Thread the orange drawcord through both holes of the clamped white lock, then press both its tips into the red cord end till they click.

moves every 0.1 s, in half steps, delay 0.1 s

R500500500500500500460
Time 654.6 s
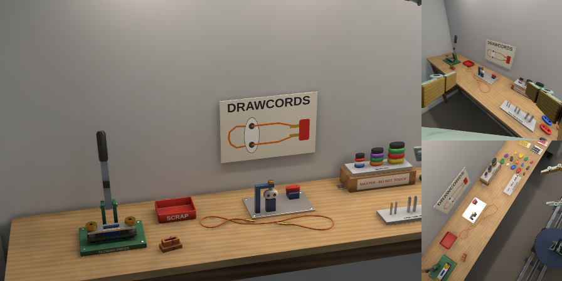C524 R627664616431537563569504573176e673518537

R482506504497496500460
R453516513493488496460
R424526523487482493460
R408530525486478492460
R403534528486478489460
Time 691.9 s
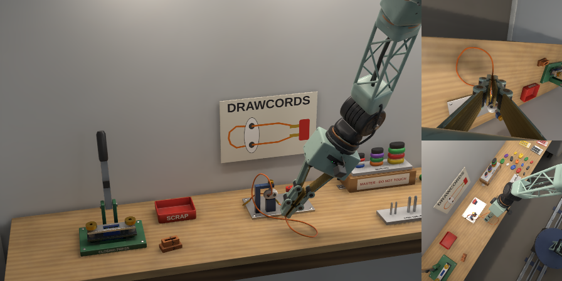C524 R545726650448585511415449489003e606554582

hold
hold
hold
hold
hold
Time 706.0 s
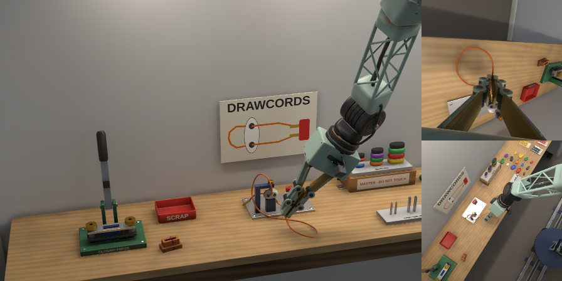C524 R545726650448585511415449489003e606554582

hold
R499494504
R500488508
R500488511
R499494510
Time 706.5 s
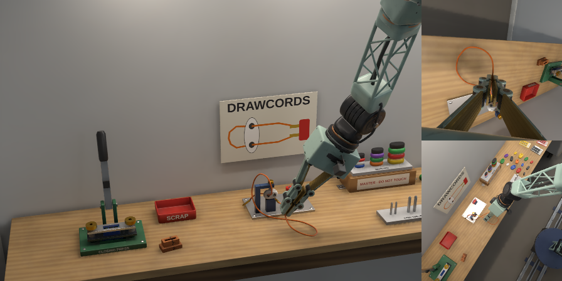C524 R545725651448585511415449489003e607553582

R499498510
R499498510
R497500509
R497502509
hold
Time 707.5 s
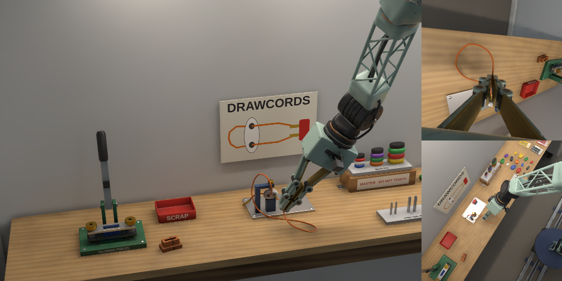C524 R545725654448585511415449489003e606554583

R497500509
R496500518
R493502527500498500500
R492504531500496500500
R489504531500494497500
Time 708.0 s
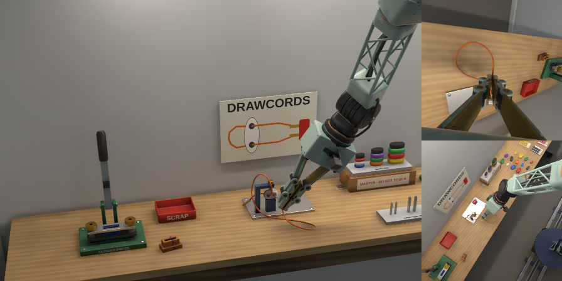C524 R544725659448585510415449488003e606557585

R489500531501490496500
R492498528503492494500
R495500528501496496500
R495500526500498497500
R497500520499498499500
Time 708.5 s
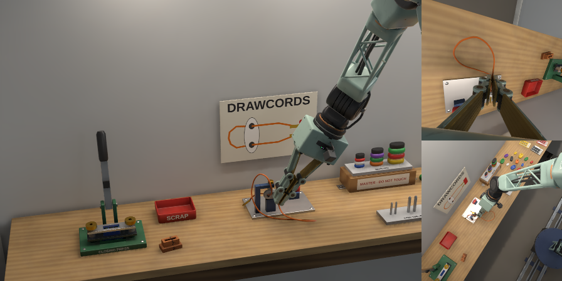C524 R541725666451587506414453483003e604562588

R499498513
hold
R500500500
hold
hold
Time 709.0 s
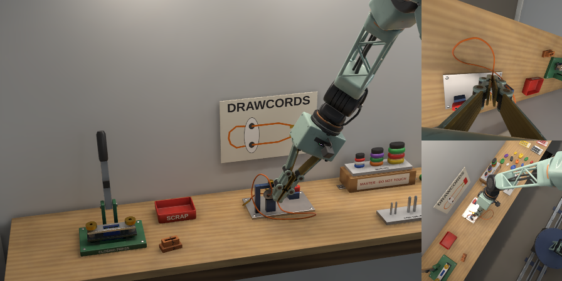C524 R541725669451587505414453483003e604563589

R500500500499498499500
hold
hold
hold
hold
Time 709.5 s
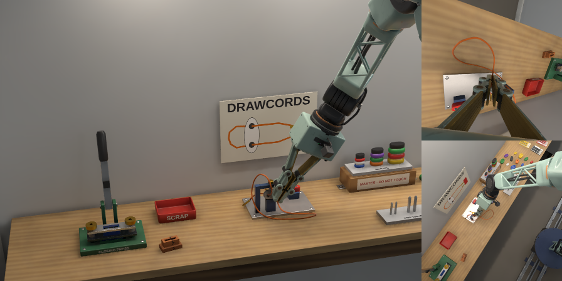C524 R541725669452588504413453482003e604563589

hold
R500498500500500500510
hold
R500500500
hold
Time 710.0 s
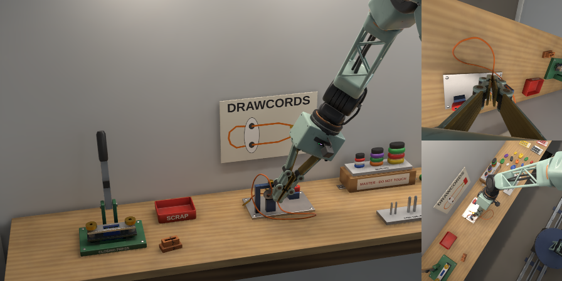C524 R541725669452588504413453482004e604563589

R500500500
R511480497
R527452493
R535432501497498500500
R533434518493496499517
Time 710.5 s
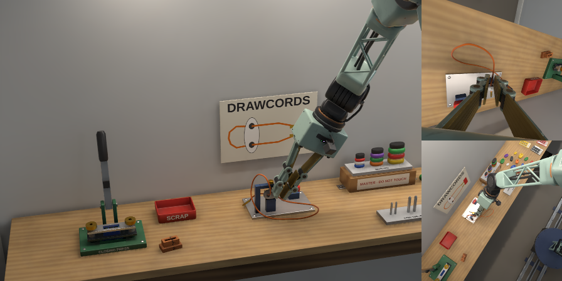C524 R544720668452587505413453482013e606559587

R515462542489494497500
R498486562486492497500
R485508575486492497500
R482518575489494497500
R485512552494498500500
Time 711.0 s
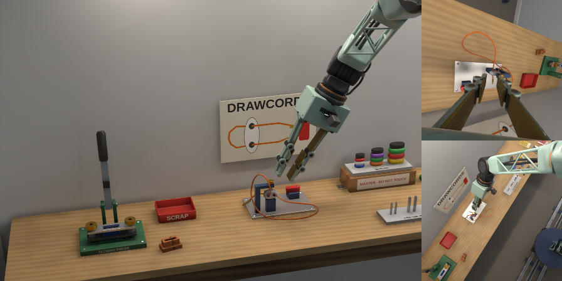C524 R546712682455589492413454482030e607571596

hold
R499502504
hold
hold
hold
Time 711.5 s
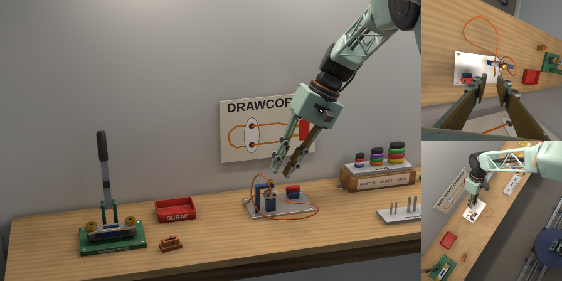C524 R545713687454588491413453483030e607574598

hold
R497498500
hold
hold
hold
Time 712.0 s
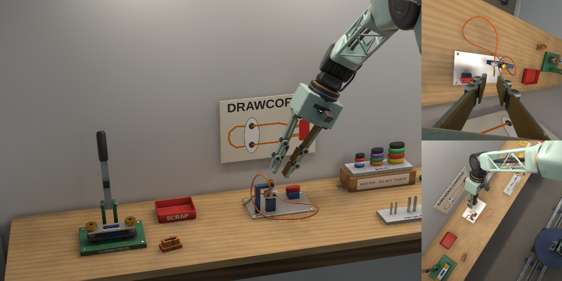C524 R545713687454588491413453482030e607574598

R480524500500498500489
R462546499
R456558496
R466546495
R475538497
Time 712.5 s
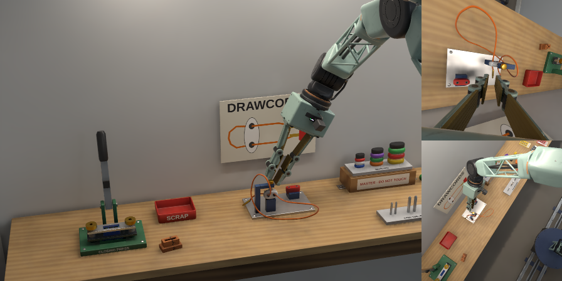C524 R538721686455588490413453482019e603580600

R480536497
R490520499
R497504500
hold
R500500500500500500481
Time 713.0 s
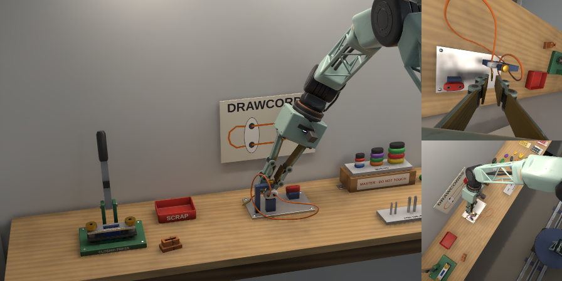C524 R534727686454588490413453482019e600584602

hold
hold
hold
hold
hold
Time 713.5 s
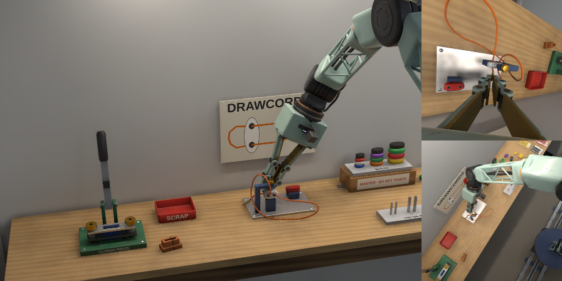C524 R534727686454588490413453482004e600584602

R499502501
R497504511503500491500
R496508521505502480500
R495510526510502470500
R495512526512502467500
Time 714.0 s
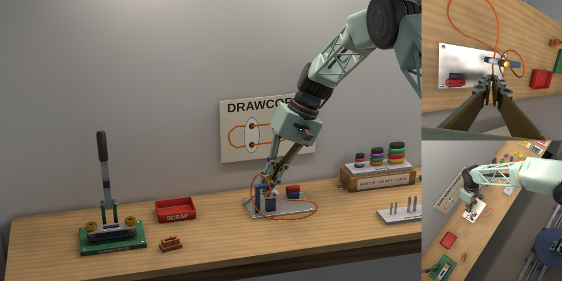C524 R534728689462592492410461481004e597585602

R497512520514500466500
R499514516512500465500
R499516513512502465500
R500520511514502466500
R500522508511500474500
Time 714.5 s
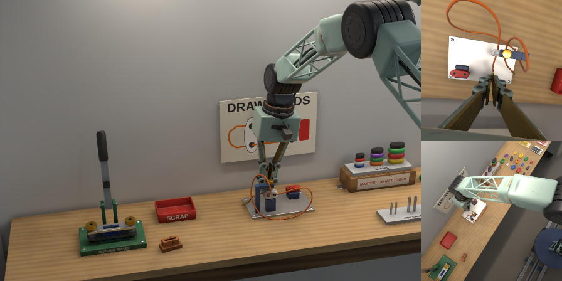C524 R533733694492600502402493480004e581589598

R499522504506500486500
R499514501503500494500
R500504500
hold
hold
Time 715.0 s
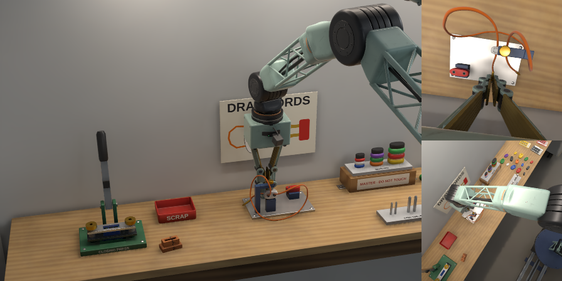C524 R533736694499600505402500479004e577592598

hold
hold
R501502501
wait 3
R500500500500500500520
hold
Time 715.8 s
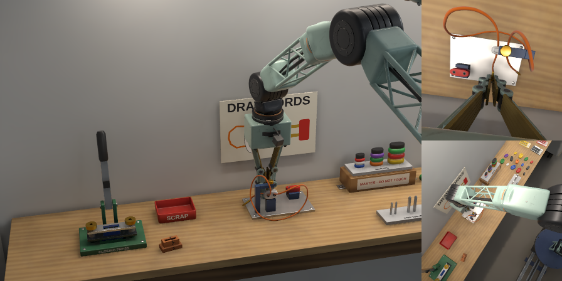C524 R533736694499600505402500479004e578592598

hold
hold
hold
hold
R501498499
R503488489497500500500
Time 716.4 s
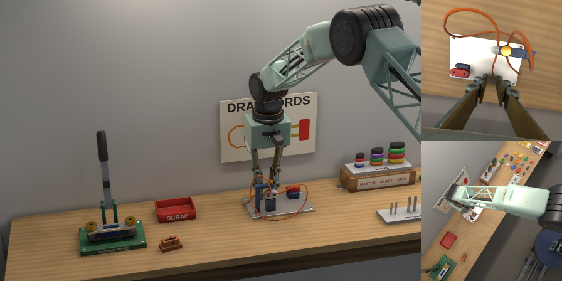C524 R533736694499600505402500479026e578592598

R505478480494500500500
R505472474493500499500
R504476476493500499500
R503486486
R501494496
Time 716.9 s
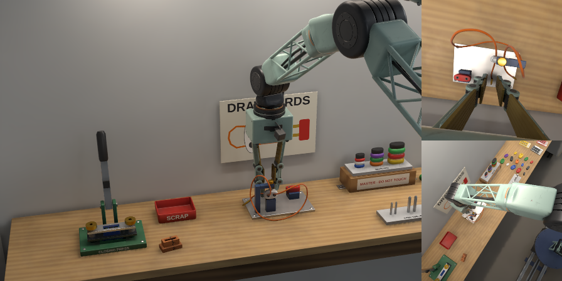C524 R535730689499600501402500479026e579586595

hold
R500502500499500499500
R500500500
hold
R500506494507496501500
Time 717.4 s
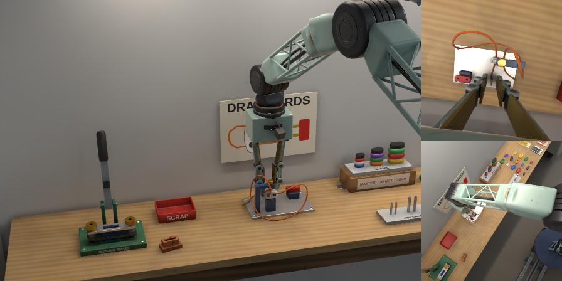C524 R535730689500600500402500479026e578587596

R501514490516494504500
R501518490514494503500
R501520496510496501500
R500516500
hold
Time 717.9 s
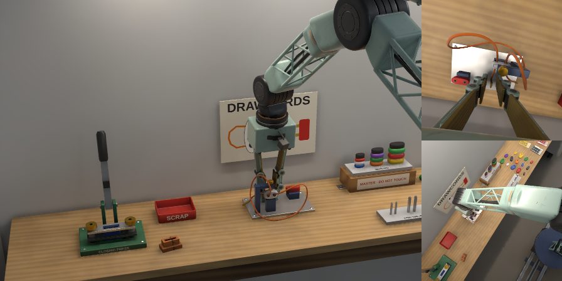C524 R535735687498599510403500476026e578582593

hold
R500500497500500500474
hold
R500500500
hold
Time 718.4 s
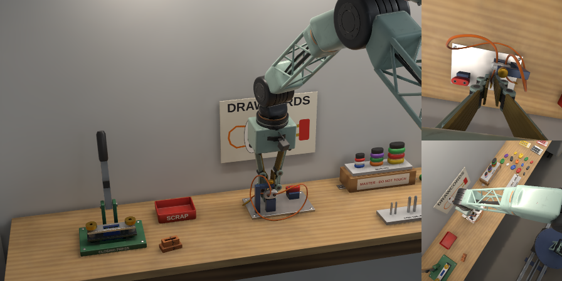C524 R535734687498599510403500476005e579581592

hold
hold
hold
hold
R503484500499516510500
R506466500496534521500
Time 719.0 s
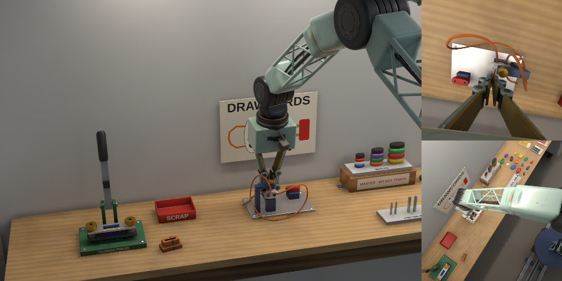C524 R535734687497599510403500477004e579581592

R510450501495546531500
R513448504492552537500
R516452504489554537500
R517460505485556536500
R517470505481556537500
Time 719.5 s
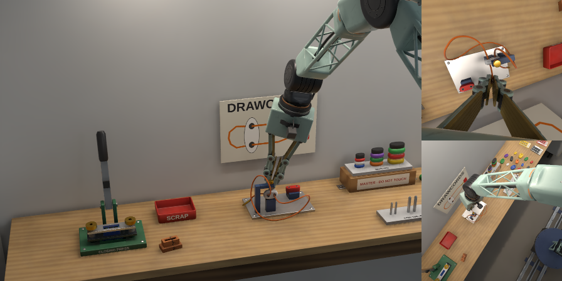C524 R538722688473596511409471528004e594569591

R517474508478556537500
R521480510475556537500
R521486510471556536500
R524490510468556536500
R526490511468554536500
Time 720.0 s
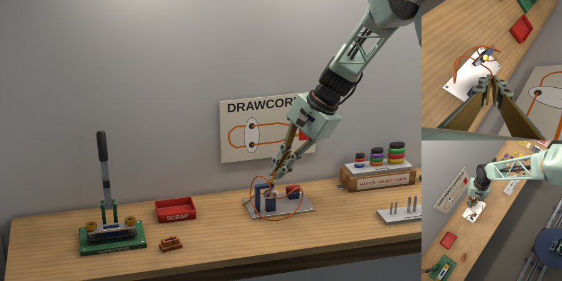C524 R543717690450586510448460576004e608568594

R524496510465552536500
R524498510462552536500
R526504511458550534500
R526512511457548533500
R521524510461540529500
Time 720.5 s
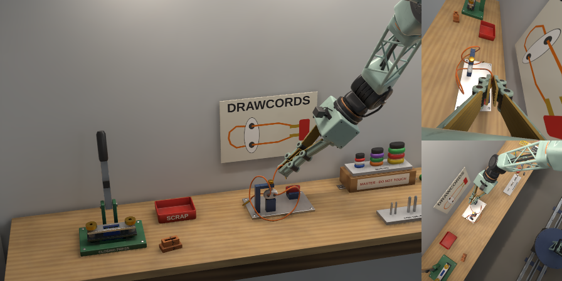C524 R550717692431572511500485599004e620573600

R518528507471528522500
R511518503483516511500
R504508501
hold
R500500500
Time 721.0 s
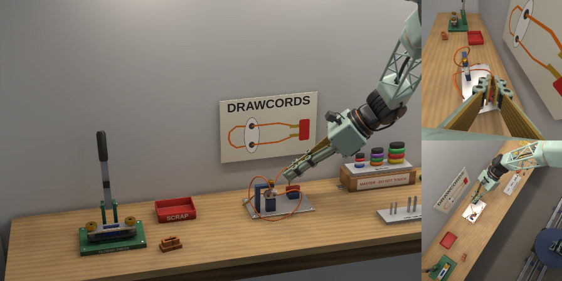C524 R552721693425566511515500599004e624579604

R500500500
R500504500
R500512500
R500512500
R500510500
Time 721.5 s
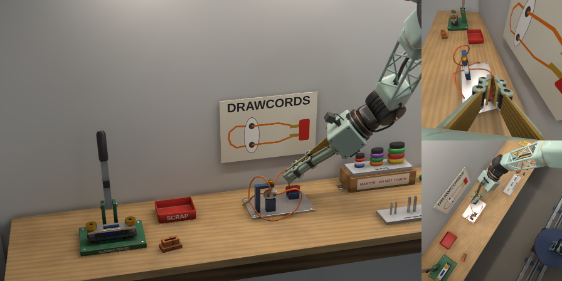C524 R552723693426566511515500599004e624580605

R500510500
R500510500
R500508500
hold
hold
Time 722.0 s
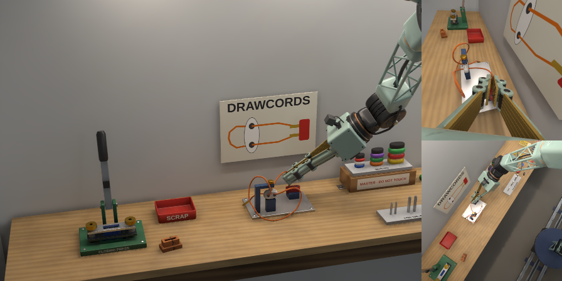C524 R552724693425566511515500599004e624581605

hold
R500512500
R500518500
R500524500
R500522500
R500522500
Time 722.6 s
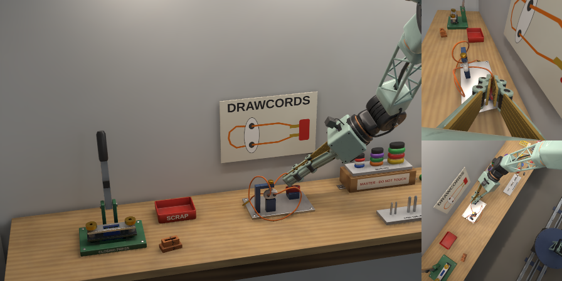C524 R552726693425565511515500599004e624582606

hold
R500522500500500497500
hold
hold
R500510500
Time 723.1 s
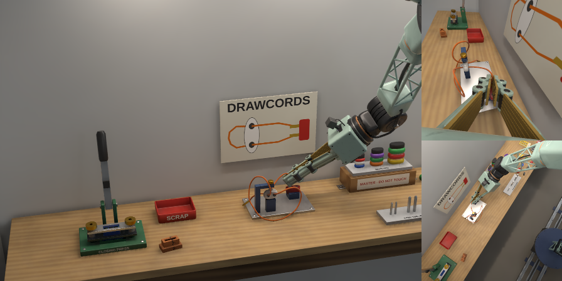C524 R552726693424564511515500599004e625583606

R500500500
R500498500
hold
hold
R501498501500500500510
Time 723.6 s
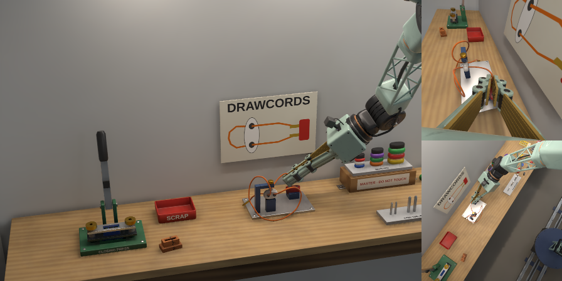C524 R552726693425566511515500599004e624582606

hold
hold
hold
hold
hold
R507490499501498499500
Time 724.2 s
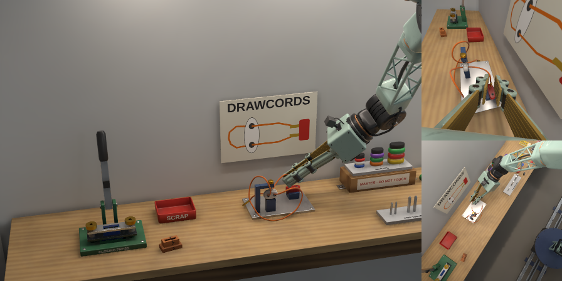C524 R552725693425566511515500599016e624582606

R518474496506494497500
R525454494515484490500
R520444491531468480500
R506444491541454470500
R494452492545448466500
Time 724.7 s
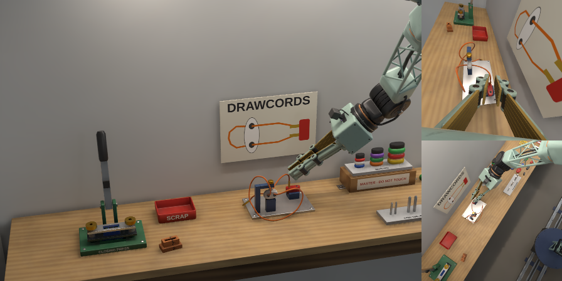C524 R557716692430571511497483598016e624570599

R486462494543444464500
R479466493541440464500
R473472493539436466503
R467478493538432467500
R465486493535430467500
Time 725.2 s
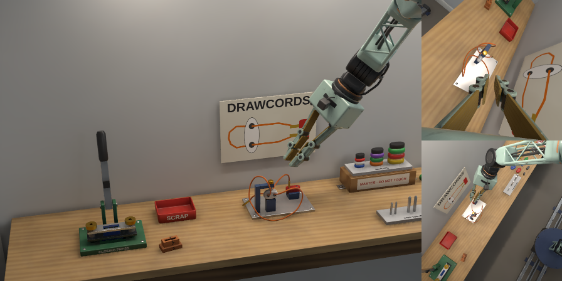C524 R552706690449586508440458568019e613561590

R459492493534430469500
R455496492531428469500
R450498493528424471500
R448502493525422471500
R449506492522422471500
